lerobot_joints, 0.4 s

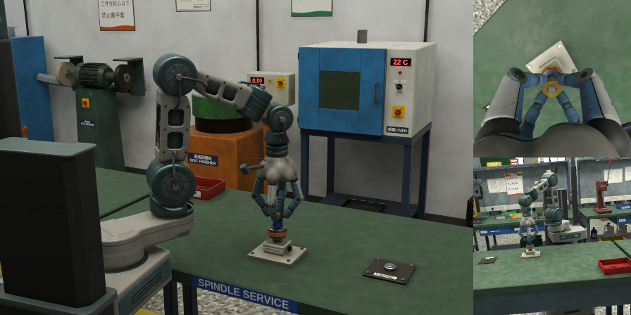R joints 30 21 -3 125 0 57 -55, 381 -306 128, 0 0 -100, 100 6 0, 31, tips 0 -25 156, 25 0 156, 0 25 157, -26 0 156. Torso joints 559. Base. Camera -1013 -762 678, 89 37 -26, 37 -93 -2
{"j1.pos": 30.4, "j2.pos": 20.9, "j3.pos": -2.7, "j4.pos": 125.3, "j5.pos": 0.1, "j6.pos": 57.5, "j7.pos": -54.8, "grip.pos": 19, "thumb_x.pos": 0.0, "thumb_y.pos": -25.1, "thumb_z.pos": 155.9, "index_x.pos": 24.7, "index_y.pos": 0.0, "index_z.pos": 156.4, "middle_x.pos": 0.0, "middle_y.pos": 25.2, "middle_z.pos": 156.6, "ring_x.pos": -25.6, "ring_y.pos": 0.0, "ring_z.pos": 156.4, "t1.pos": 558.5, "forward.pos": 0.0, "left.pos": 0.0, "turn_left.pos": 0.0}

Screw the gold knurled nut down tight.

{"j1.pos": 22.6, "j2.pos": 32.8, "j3.pos": -0.6, "j4.pos": 122.8, "j5.pos": 0.0, "j6.pos": 57.8, "j7.pos": -2.6, "grip.pos": 10, "thumb_x.pos": 0.0, "thumb_y.pos": -14.7, "thumb_z.pos": 151.6, "index_x.pos": 7.0, "index_y.pos": 0.0, "index_z.pos": 147.5, "middle_x.pos": 0.0, "middle_y.pos": 6.4, "middle_z.pos": 147.5, "ring_x.pos": -7.8, "ring_y.pos": 0.0, "ring_z.pos": 148.1, "t1.pos": 558.6, "forward.pos": 0.0, "left.pos": 0.0, "turn_left.pos": 0.0}
